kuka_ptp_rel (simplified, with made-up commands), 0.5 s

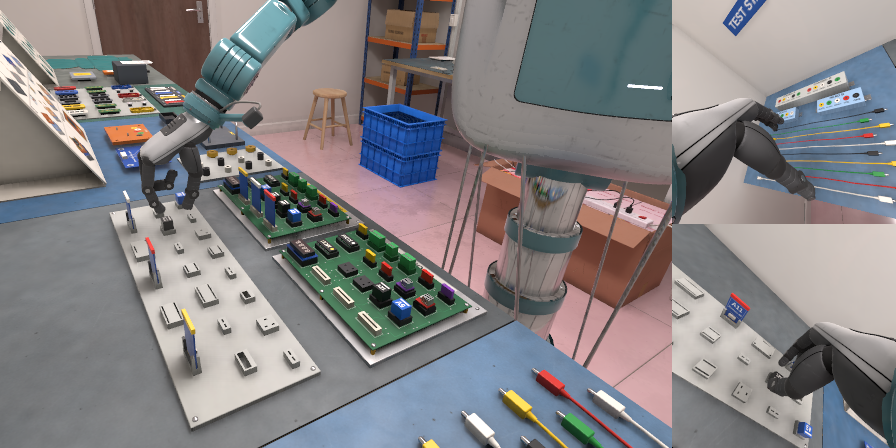R joints -29 59 7 102 21 -47 64, 338 -544 56, 2 -1 -100, 81 -59 2, 13, tips 15 27 124, 15 66 125, 7 43 74. L joints 71 32 -64 114 42 -98 67, 491 113 307, 0 0 -100, -100 0 0, 96, tips 15 12 123, 21 -106 124, 4 -106 125. Torso joints 426. Base. Camera 801 -83 356, -82 -33 -47, -40 91 5

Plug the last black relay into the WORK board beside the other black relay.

R: PTP_REL {A1 4.02, A2 -1.40, A3 -4.12, A4 -7.57, A5 0.01, A6 5.40, A7 -2.27}
R: GRIP(12.7)
L: PTP_REL {A1 -0.10, A2 -0.01, A3 -0.08, A4 -0.05, A5 -0.10, A6 0.10, A7 0.01}
SET_torso({t1 0.9})
